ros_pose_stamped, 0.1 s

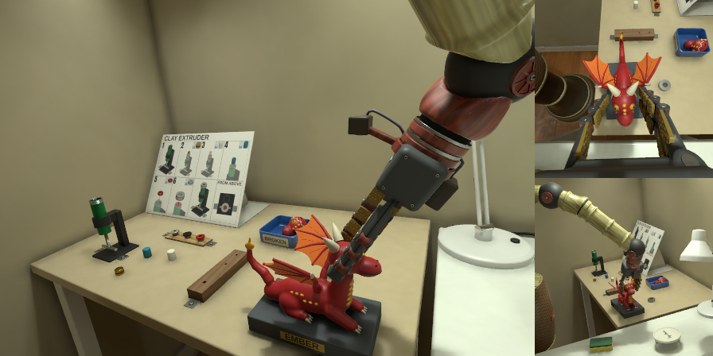R 580 51 142, -20 50 -84, 93 38 1, 62. Camera 276 -184 371, 58 77 -27, 77 -62 -11
pose: {position: {x: 0.5799, y: 0.0507, z: 0.1416}, orientation: {x: -0.535, y: -0.798, z: -0.158, w: 0.229}}
gripper: {position: 0.0624}

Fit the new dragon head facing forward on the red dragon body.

pose: {position: {x: 0.5830, y: 0.0428, z: 0.1546}, orientation: {x: -0.535, y: -0.798, z: -0.159, w: 0.229}}
